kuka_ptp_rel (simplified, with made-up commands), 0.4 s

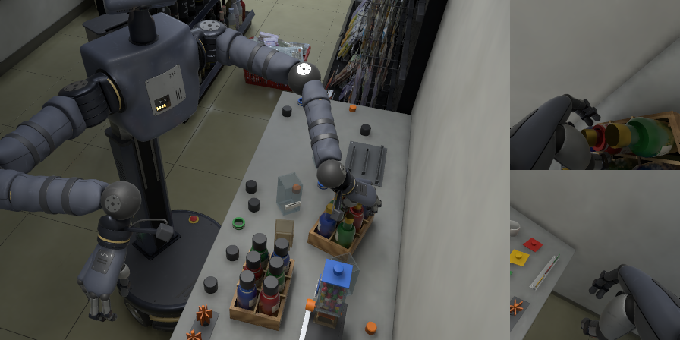R joints 106 72 -99 105 59 -101 97, 510 -475 1091, 0 0 -100, 35 -94 0, 38, tips 15 20 125, 23 74 125, 6 74 125, -10 40 66, -22 39 60. L joints 88 13 -110 56 60 -85 80, 681 204 931, -21 27 -94, -80 -61 0, 50, tips 15 -14 124, 24 -79 126, 6 -79 125, -10 -40 62, -22 -40 56. Torso joints 729. Base. Camera 1015 -645 1927, -47 54 -70, 75 67 2

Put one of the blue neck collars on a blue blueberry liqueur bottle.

R: PTP_REL {A1 0.06, A2 0.04, A3 0.04, A4 0.26, A5 0.00, A6 -0.18, A7 0.14}
R: GRIP(37.9)
L: PTP_REL {A1 5.89, A2 7.23, A3 0.38, A4 13.81, A5 -1.11, A6 0.18, A7 -5.09}
L: GRIP(52.2)
L: SET_index({index_x -1.0, index_y -0.8, index_z 0.0})
L: SET_ring({ring_x 0.1, ring_y 0.1, ring_z 1.3})
L: SET_little({little_x -0.5, little_y -0.1, little_z 1.2})
